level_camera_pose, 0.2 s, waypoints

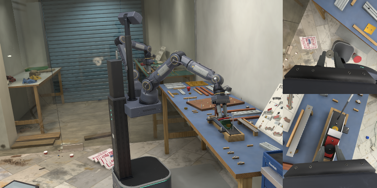R 465 546 1559, 5 91 -42, -86 -18 -48, 34. L 48 425 2674, 1 100 1, 58 0 -81, 26. Base. Camera 1499, -1 24 97, 100 6 0
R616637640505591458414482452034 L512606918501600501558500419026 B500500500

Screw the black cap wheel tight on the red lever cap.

R616637640505591458400504497029 L512606919501600501558500419000
